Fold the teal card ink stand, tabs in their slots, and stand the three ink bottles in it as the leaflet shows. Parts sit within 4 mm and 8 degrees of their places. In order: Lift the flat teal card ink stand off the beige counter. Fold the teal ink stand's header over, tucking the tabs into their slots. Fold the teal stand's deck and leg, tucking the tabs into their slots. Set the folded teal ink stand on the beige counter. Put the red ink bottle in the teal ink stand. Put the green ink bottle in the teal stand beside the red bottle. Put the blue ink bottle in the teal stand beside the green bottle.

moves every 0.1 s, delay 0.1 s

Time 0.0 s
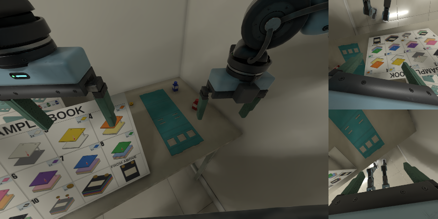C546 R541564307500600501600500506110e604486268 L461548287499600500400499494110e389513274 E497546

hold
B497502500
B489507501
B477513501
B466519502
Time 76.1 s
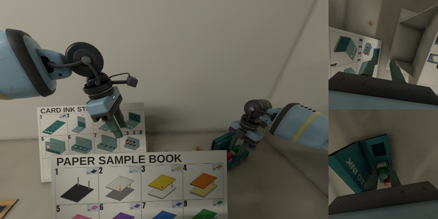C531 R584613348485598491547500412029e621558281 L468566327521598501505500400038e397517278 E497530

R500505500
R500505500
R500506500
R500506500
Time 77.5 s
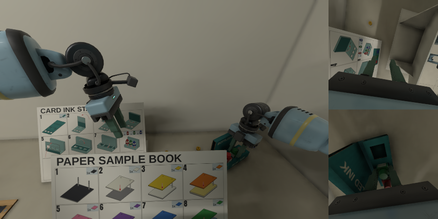C531 R584616348485598491547500412036e621559281 L468566327521598501505500400038e397517278 E497530

hold
R500499500
R500492500
R501482500
R509474506501503498500
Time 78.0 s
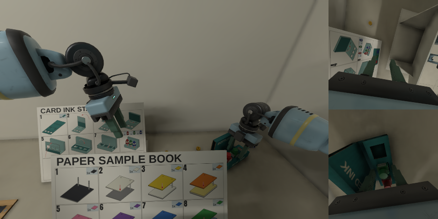C531 R584615348485598491547500412046e621559281 L468566327521598501505500400038e397517278 E497530

R521471514501508497500
R536479523502513495500
R548490531502516493500
R551497532502516493500
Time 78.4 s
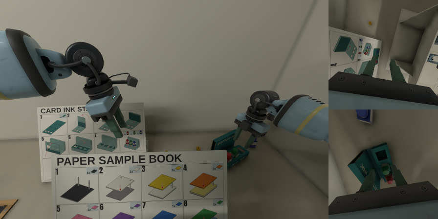C531 R593605353488599495537500407046e621554282 L468566327521598501505500400038e397517278 E497530

R547500530502515494500
R540502526502513494500
R532505521502511494500
R523508515502508496500
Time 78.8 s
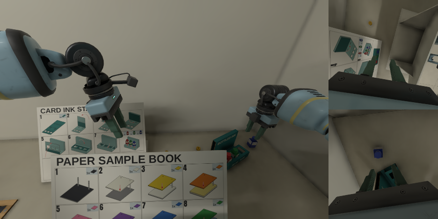C531 R613604365496600498516499401046e612552289 L468566327521598501505500400038e397517278 E497530

R515510509501505497500
R507508504501503498500
hold
hold
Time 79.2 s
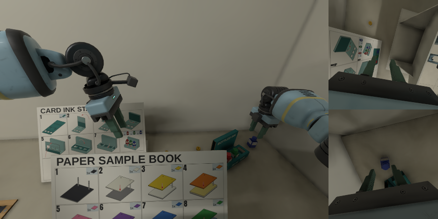C531 R620607369500600500507500400046e604552294 L468566327521598501505500400038e397517278 E497530

hold
R500504499500504500506
R500509496500507500500
R500516495500508500500
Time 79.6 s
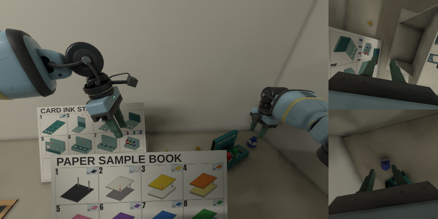C531 R620608369500600501503501400052e606553293 L468566327521598501505500400038e397517278 E497530

R501520495500507500500
R500519498500504500500
R500515499500502500500
R499508500
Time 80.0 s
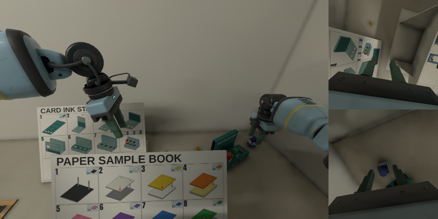C531 R620616368501600500495500400052e608557291 L468566327521598501505500400038e397517278 E497530

hold
hold
hold
R500500500500500500474
hold
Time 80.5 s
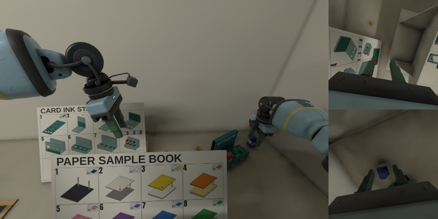C531 R620617368501600500495501400052e608558291 L468566327521598501505500400038e397517278 E497530

hold
hold
R500500500500500500494
hold
R500495500
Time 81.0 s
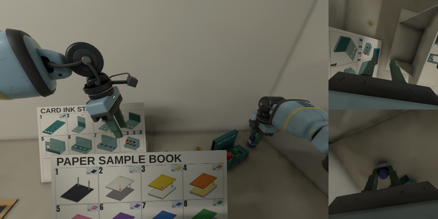C531 R620617368501600501495501400029e608558291 L468566327521598501505500400038e397517278 E497530

R500486500
R499474500500499500500
R498464499
R492461495500494500500
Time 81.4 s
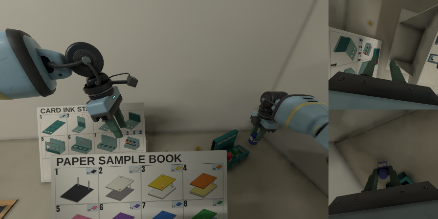C531 R620610368501600501495501400029e609555291 L468566327521598501505500400038e397517278 E497530

R480464488499486500500
R470472482499481500500
R464484478500478500500
R463498477500477501500
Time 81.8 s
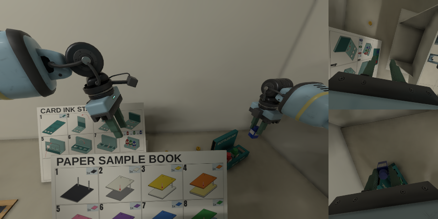C531 R608595361501600501521501402029e618549285 L468566327521598501505500400038e397517278 E497530

R466510480499479501500
R473518485499483501500e507505493
R482523490499488501500
R491523494500493500500
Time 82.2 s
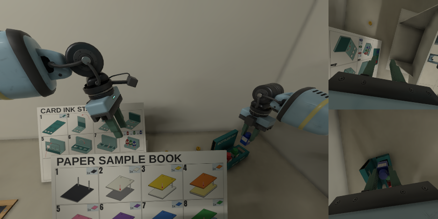C531 R597600355501600501543500410029e621550282 L468566327521598501505500400038e397517278 E497530

R496519497500497500500
R498512499
R499505500
hold
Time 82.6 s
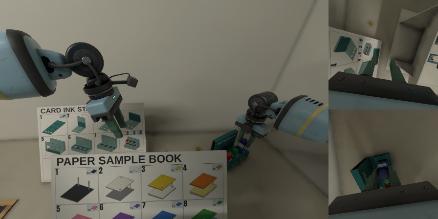C531 R596607354500600500547500412029e622553281 L468566327521598501505500400038e397517278 E497530

hold
R501501500
R501501501
R501502501500499500500
R500504500
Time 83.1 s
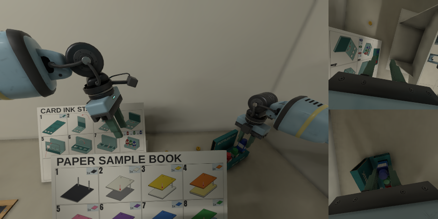C531 R596608354500600500547500412029e622554281 L468566327521598501505500400038e397517278 E497530

R500505500500500500500
R500506500
R500506500
R500506500
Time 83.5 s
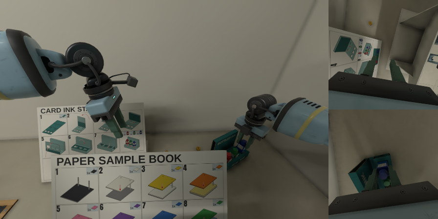C531 R596610354500600500548500412029e622555281 L468566327521598501505500400038e397517278 E497530

R499505500
R499505500
R500505500
R500505500
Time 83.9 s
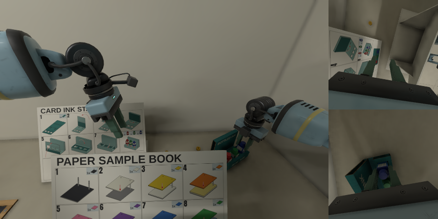C531 R596613354500600500548500412029e622556281 L468566327521598501505500400038e397517278 E497530

R500506500
R500506500
R500506500
R500505500
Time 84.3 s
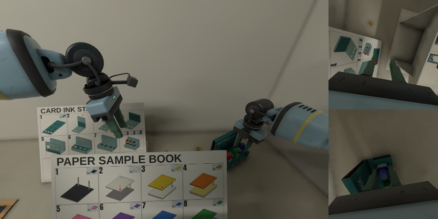C531 R596615354500600500548500412029e621557281 L468566327521598501505500400038e397517278 E497530

R500505500
R500505500
R500505500
R500500500
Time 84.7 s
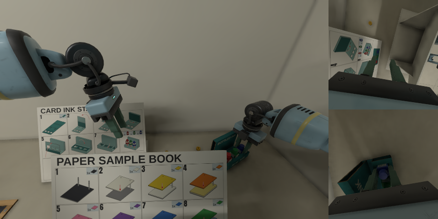C531 R596617354500600501548500412029e621557282 L468566327521598501505500400038e397517278 E497530

hold
hold
hold
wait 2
R500500500500500500517
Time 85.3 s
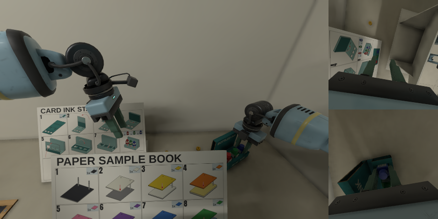C531 R596617354500600500548500412029e621557281 L468566327521598501505500400038e397517278 E497530

hold
hold
hold
R500499500
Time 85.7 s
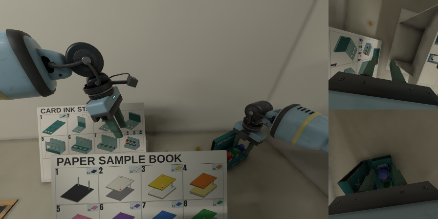C531 R596617354500600500548500412046e621557281 L468566327521598501505500400038e397517278 E497530

R500491500
R500480500
R500466500
R500454500
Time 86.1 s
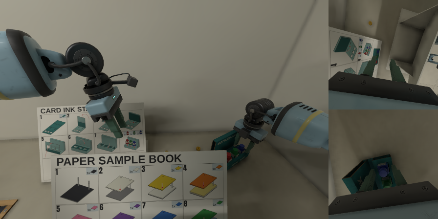C531 R596613354500600501548500412046e622556281 L468566327521598501505500400038e397517278 E497530

R500447500
R500447500
R500452500
R500460500
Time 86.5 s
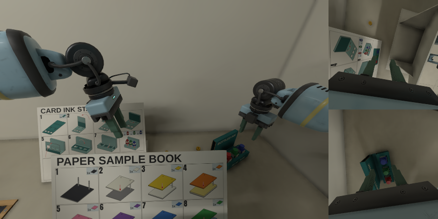C531 R596589354500600501548501412046e621546282 L468566327521598501505500400038e397517278 E497530

R500470500
R500479500
R500489501
R500496500
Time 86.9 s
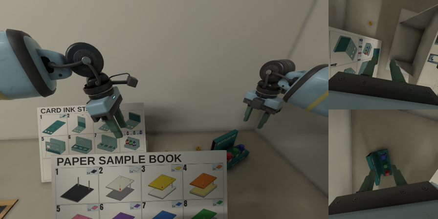C531 R596577354500600501548501412046e619542283 L468566327521598501505500400038e397517278 E497530

hold
hold
hold
hold
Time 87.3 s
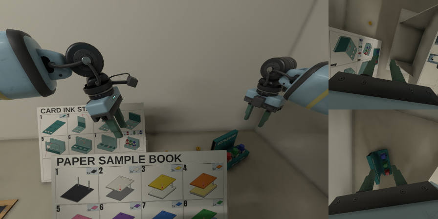C531 R596577354500600500548500412046e619542283 L468566327521598501505500400038e397517278 E497530

hold
hold
hold
hold
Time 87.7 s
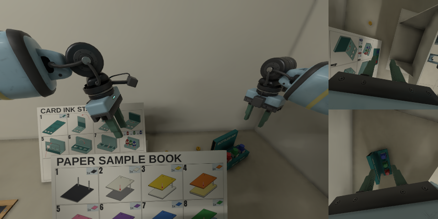C531 R596577354500600500548500412046e619542283 L468566327521598501505500400038e397517278 E497530

done
